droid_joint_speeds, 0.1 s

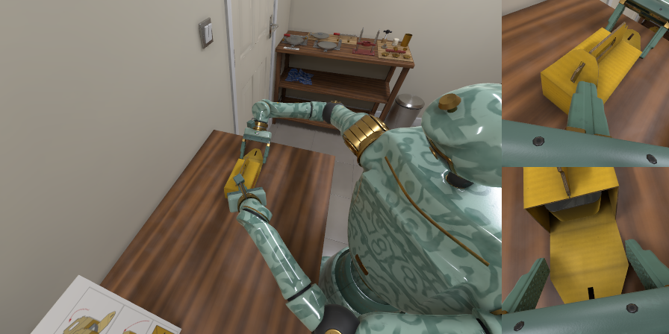R joints -32 60 47 96 -97 96 -107, 360 -506 24, 37 59 -72, 85 -52 0, 90. L joints 72 -15 -71 69 -120 52 -39, 452 -313 90, -3 -87 -50, -100 4 -1, 0. Torso joints 236. Base. Camera 539 160 712, -17 -66 -73, -97 25 -1

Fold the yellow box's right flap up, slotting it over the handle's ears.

[-0.19, 0.22, 0.22, 0.35, -0.39, 0.03, 0.53, 0.20, 0.00, 0.00, 0.00, 0.00, 0.00, 0.00, -0.01, 1.00, 0.000, 0.000, 0.000, 0.00]
